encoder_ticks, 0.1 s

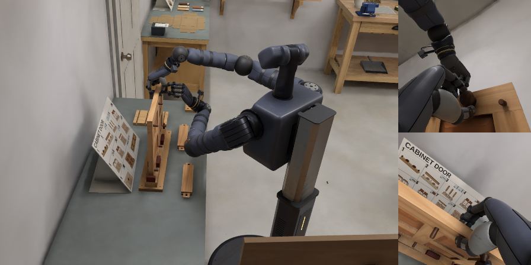R joints 97 -9 -78 54 79 -67 17, 606 193 359, 0 1 -100, 68 73 0, 18, tips 15 29 124, 24 62 125, 6 61 125, -10 43 56, -22 41 51. L joints 47 -1 -59 66 -94 -104 95, 632 111 346, 69 72 7, 27 -16 -95, 17, tips 15 -25 125, 15 -70 126, 7 -43 74, -10 -40 66, -21 -39 60. Torso joints 721. Base. Camera -714 1173 1268, 59 -57 -56, -67 -74 5
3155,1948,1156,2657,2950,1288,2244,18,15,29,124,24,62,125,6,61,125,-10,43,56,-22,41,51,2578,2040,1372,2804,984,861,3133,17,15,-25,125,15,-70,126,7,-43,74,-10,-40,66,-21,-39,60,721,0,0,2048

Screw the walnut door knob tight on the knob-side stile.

3156,1947,1157,2655,2950,1287,2243,3,15,40,121,24,57,124,6,56,123,-10,42,56,-21,41,51,2564,2102,1342,2898,1007,943,2958,1,15,-26,124,15,-63,126,7,-43,74,-10,-40,66,-21,-39,60,720,0,0,2048
